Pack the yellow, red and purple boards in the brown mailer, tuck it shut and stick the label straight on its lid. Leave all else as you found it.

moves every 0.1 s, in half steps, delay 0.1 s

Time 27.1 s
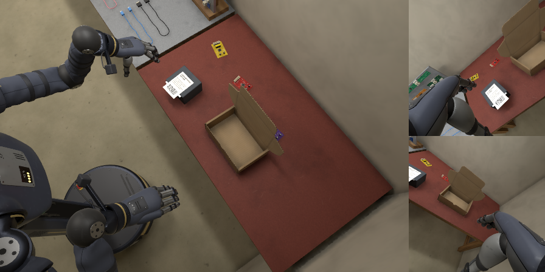C572 R455688261500600500587500550096t515488623i521606624m504606625r487607622l472604602e441679178 L436701375500600500413500451096t515512623i521394624m504394625r487393622l472396602e367716376

R500464500e498460498 L500464500e498462498
R500472500e494462493 L498472500e493468497
R498482500e494474493 L498482500e493480497
Le498492498
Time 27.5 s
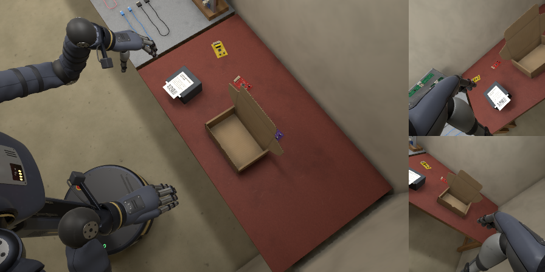C572 R455681261500600500587500550096t515488623i521606624m504606625r487607622l472604602e441671177 L436694375500600500413500451096t515512623i521394624m504394625r487393622l472396602e366708376

hold
R502498500
hold
hold
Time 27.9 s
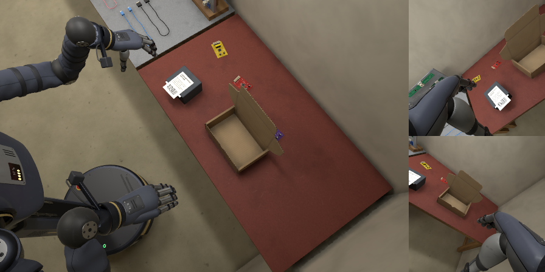C572 R456681261500600500587500550096t515488623i521606624m504606625r487607622l472604602e441670177 L436694376500600500413500451096t515512623i521394624m504394625r487393622l472396602e366707375

hold
Li499500500m500508500r500502501
Li497500500m500530494r500525500l501510505
Li495500500m501553474r501555484l504540505
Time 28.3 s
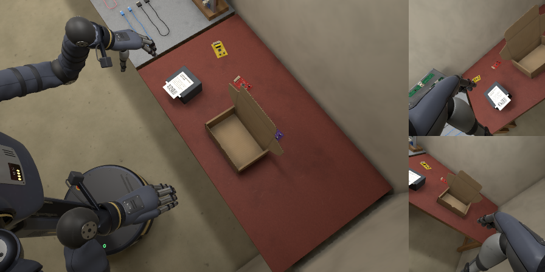C572 R455681261500600500587500550096t515488623i521606624m504606625r487607622l472604602e441670177 L436694376500600500413500451096t515512623i521394624m504399625r487395622l472396602e366707375

Li495500500m502551453r502559458l507562483
Lm502530457r502538446l506552457
Lr502512463l503524456
Ll500502474
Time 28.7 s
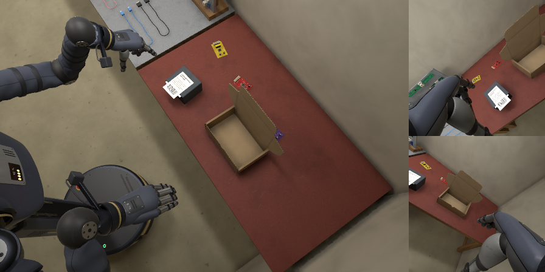C572 R455681261500600500587500550096t515488623i521606624m504606625r487607622l472604602e441670177 L436694376500600500413500450071t515512623i515395624m506456578r490460575l479462576e366707375

R500500500 Lm500500498r500500496l500499493
Ll501500498
Ll501500498
Ri499500500m500496500
Ri497500500m500476497r500484501l500495502
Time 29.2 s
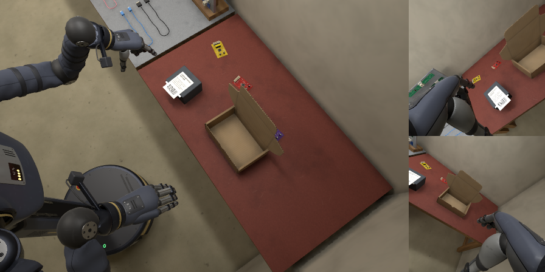C572 R455681261500600500587500550096t515488623i521606624m504606625r487607622l472604602e441670177 L436694376500600500413500451072t515512623i515395624m506456574r490460566l479461561e366707375

Ri496500500m501450480r500456492l502471507 Ll500500499
Ri495500500m502445456r502438465l506442491
Rm502466457r503453448l507442463
Rm501488474r502479458l505468455
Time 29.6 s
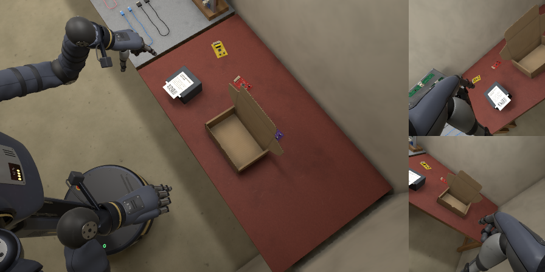C572 R455681261500600500587500550074t515488623i516605624m505549594r488549601l475557603e441670177 L436694376500600500413500451072t515512623i515395624m506456574r490460566l479461560e366707375

Rm501497492l501493470
Rm500499495l500500490
Rr500500498l501500498
Rr500500498l501500498
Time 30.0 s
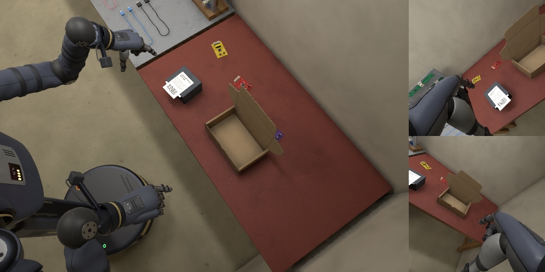C572 R455681261500600500587500550072t515488623i515605624m506543576r490539570l479538564e441670177 L436694376500600500413500451072t515512623i515395624m506456574r490460566l479461560e366707375

R500500502r500500498
R500504508502496500500r500500498l500500498
R502510520504490499500l500500498e504518507
R505516532506482499500e505532513
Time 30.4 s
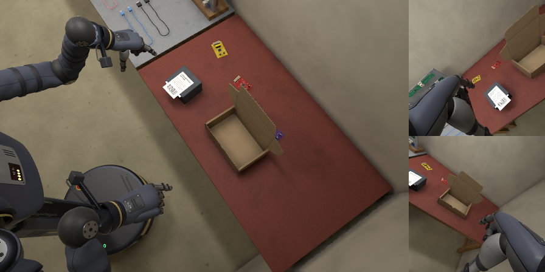C572 R456681262500600501586500551072t515488623i515605624m506544575r490539567l479539561e441670177 L436694376500600500413500451072t515512623i515395624m506456574r490460566l479461560e366707375

R506524544508476498500r500501499e505542521
R505530552509474496500l500500499e503552524
R505536558513470493500e498564527
R505540560517470492500e488578527
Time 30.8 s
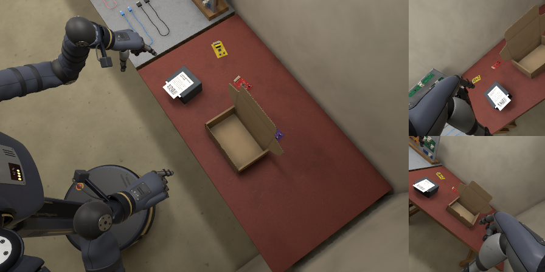C572 R457687272501600507575494565072t515488623i515605624m506544575r490540566l479539560e442678182 L436694376500600500413500451072t515512623i515395624m506456574r490460566l479461560e366707375

R507544560519472492500e479584527
R508548556520474489500e467590526
R511552549520478487500e456590522
R511556541519482486500e445588518
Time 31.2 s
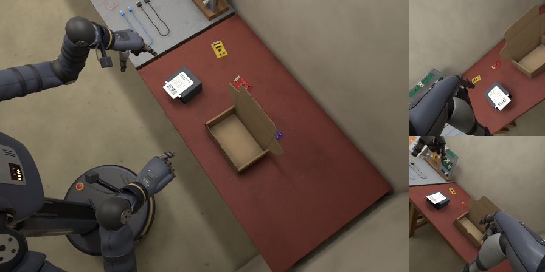C572 R459697285505598521560480578072t515488623i515605624m506544575r490540566l478539560e438696188 L436694376500600500413500451072t515512623i515395624m506456574r490460566l479461560e366707375

R511558530517488484500e436584516
R512558518515494484500e431576513
R512556510511498485500e428566510
R513554501507500486500e430554507
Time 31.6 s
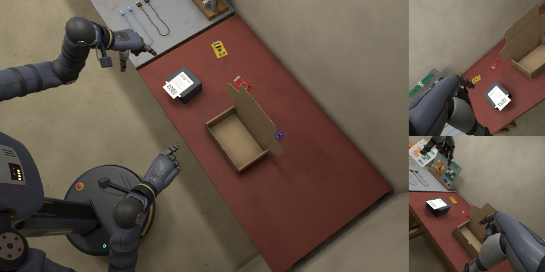C572 R462709291513594533550465579072t515488623i515605624m506544575r490540566l479539560e425713191 L436694376500600500413500451072t515512623i515395624m506456574r490460566l479461560e366707375

R511548495506502489500e438544505
R507540492504504491500e447534503
R505528493503504493500e462522502
R503516495501502496500e478510501
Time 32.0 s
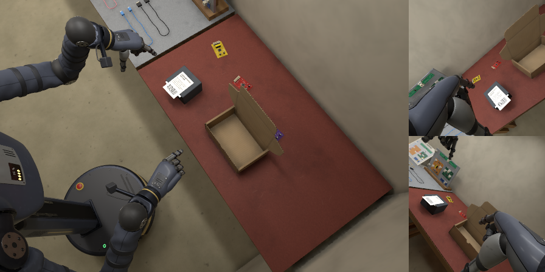C572 R464718290521591536549458577072t515488623i515605624m506544575r490540566l479539560e412723192 L436694376500600500413500451072t515512623i515395624m506456574r490460566l479461560e366707375

R502508498e490504502
hold
hold
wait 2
Le496494509
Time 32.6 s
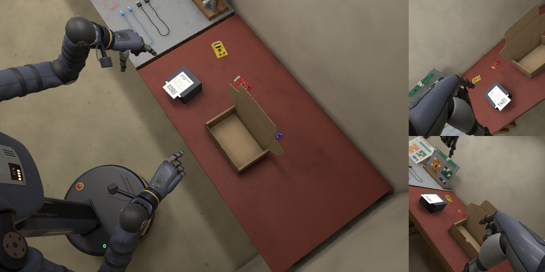C572 R465720290522591536548458576072t515488623i515605624m506544575r490540566l479539560e409725193 L436694376500600500413500451072t515512623i515395624m506456574r490460566l479461560e366707375

Le481478535
L500498500e470460558
Le465450565
Le465444563
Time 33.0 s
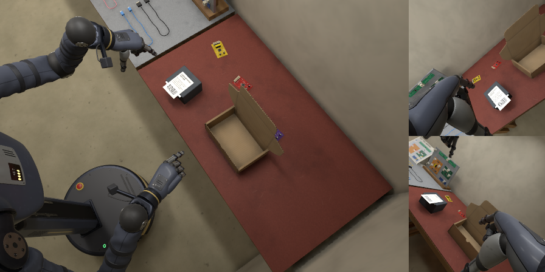C572 R465720290522591536548458576072t515488623i515605624m506544575r490540566l479539560e409724193 L436693375500600500413500451072t515512623i515395624m506456574r490460566l479461560e362702382

L500500500e467440556
Le466436552
Le469432548
Le470430541
